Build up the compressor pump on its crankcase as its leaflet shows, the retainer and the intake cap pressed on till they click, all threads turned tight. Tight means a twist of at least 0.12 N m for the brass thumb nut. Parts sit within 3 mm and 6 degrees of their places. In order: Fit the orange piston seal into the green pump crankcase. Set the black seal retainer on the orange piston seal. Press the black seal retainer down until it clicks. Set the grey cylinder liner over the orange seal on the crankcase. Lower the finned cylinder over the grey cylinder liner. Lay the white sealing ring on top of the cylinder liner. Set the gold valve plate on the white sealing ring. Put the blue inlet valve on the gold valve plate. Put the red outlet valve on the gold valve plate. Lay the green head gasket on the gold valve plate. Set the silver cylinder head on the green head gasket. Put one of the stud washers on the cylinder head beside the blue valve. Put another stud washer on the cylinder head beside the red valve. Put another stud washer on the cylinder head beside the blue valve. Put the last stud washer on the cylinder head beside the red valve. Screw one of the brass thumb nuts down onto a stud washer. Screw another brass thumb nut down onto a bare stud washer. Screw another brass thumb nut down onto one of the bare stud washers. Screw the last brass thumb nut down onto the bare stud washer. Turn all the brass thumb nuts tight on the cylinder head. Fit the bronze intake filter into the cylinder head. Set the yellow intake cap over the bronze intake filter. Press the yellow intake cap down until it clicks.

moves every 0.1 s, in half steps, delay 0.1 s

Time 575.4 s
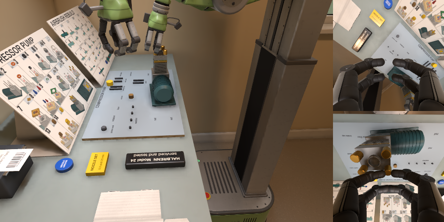C533 R484570465473596500499500400010t517487631i518513630m482505629r482495629e560529511 L467551400500600500431500573015t519515631i518484631m482485630r482515630e539514411

R502502510500554500500t502520484
R504502510500556500500
R505502509500556500500
R510504508500552500500
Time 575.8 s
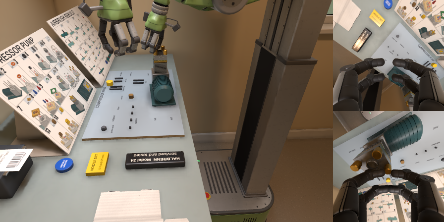C533 R484570467475596511461500408010t520486631i518513630m482505629r482495629e558528509 L467551400500600500431500573015t519515631i518484631m482485630r482515630e539514411

R507504505500534500500
hold
hold
hold
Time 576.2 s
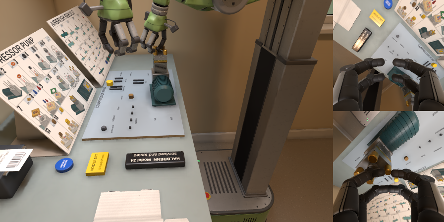C533 R484570468476596514448500415010t521486631i518513630m482505629r482495629e557528507 L468551400500600500431500573015t519515631i518484631m482485630r482515630e539514411

hold
R505504504500526500500
R506504507500546500500
R506504507500538500500
R503504503
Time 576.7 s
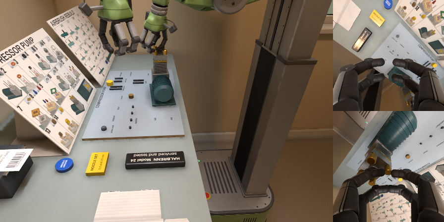C533 R485570469480596518432499427010t521486631i518513630m482505629r482495629e555528506 L468551400500600500431500573015t519515631i518484631m482485630r482515630e539514411

hold
Rt498521485i501473482
hold
hold
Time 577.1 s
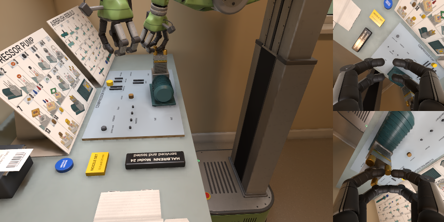C533 R485570469480596519430499429010t520486631i518513630m482505629r482495629e555528506 L468551400500600500431500573015t519515631i518484631m482485630r482515630e539514411

hold
hold
R499500502500500500500t499520483i501473480 L500494500
hold
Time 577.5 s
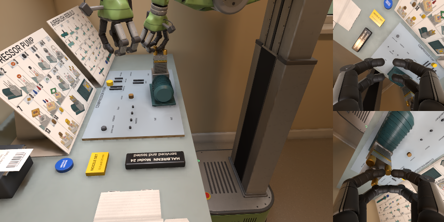C533 R486570469480596518429499429010t520487632i518513630m482505629r482495629e555528506 L468550400500600500432500573015t519515631i518484631m482485630r482515630e539513411

Ri501473480
Ri501473481
R502498501500500500500i501473481 L503494503
Ri501473481
Rr500524479
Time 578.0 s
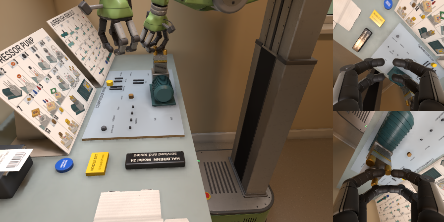C533 R485570469480596519429499429010t520487631i518513630m482505629r482495629e555528506 L467549400500600500431500573015t519515631i518484631m482485630r482515630e539513411

Rm500476479
Rr500523479 L503494499
Rm500477480
Rm500478480r500522480
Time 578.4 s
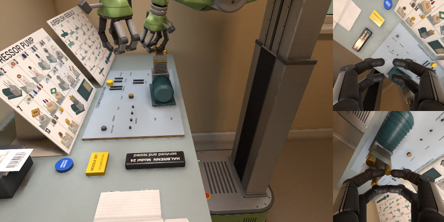C533 R485570469480596518429499429010t520487631i518513630m482505629r482495629e555528506 L467549400500600500431500573015t519515631i518484631m482485630r482515630e539512411

hold
Rm500479480r500521480
R502500501t499512491i500484491m500489490r500511490
R501502503t500501500i500498500m500503500r500497500
R500502504503500499500t500499500i500501500m500506501r500494501
R500502504503502499500t500498500i500502500m500507501r500493501
R501498503t500497500i500503500m500505501
